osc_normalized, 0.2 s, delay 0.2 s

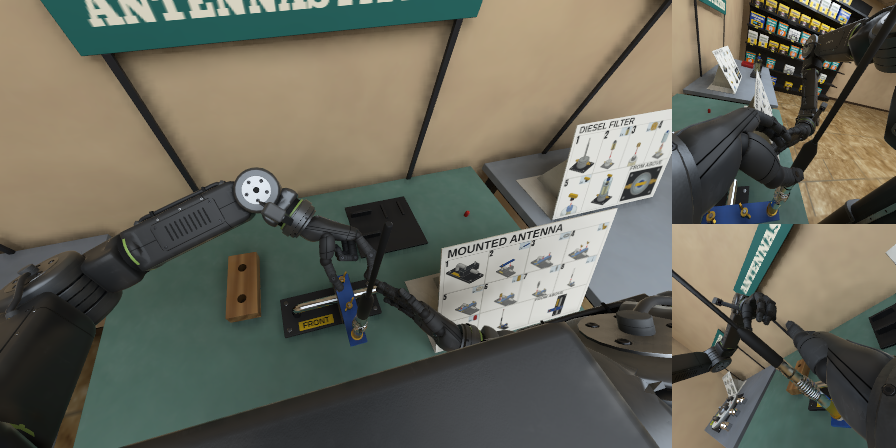R 199 -131 250, -6 100 0, 100 6 0, 23, tips 46 87 62, 22 117 86, 4 129 85, -15 122 82, -33 103 71. L 276 -87 322, -84 -12 -54, -15 99 2, 38, tips 13 -13 105, 20 -64 105, 6 -64 105, -8 -34 50, -18 -34 46. Base. Head -14 55. Camera 122 -20 710, 56 -14 -82, -24 -97 0

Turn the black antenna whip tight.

[0.043, 0.168, 0.062, -0.004, 0.001, 0.071, 0.41, 0.000, 0.000, 0.000, 0.000, 0.000, 0.000, 0.000, 0.000, 0.000, 0.000, 0.000, 0.000, 0.000, 0.000, 0.000, 0.069, 0.268, -0.004, 0.048, -0.213, 0.080, 0.00, 0.000, 0.000, 0.000, 0.000, 0.000, 0.000, 0.000, 0.000, 0.000, 0.001, 0.001, 0.006, 0.003, 0.006, 0.003, 0.000, 0.000, 0.000, 0.000, 0.000]
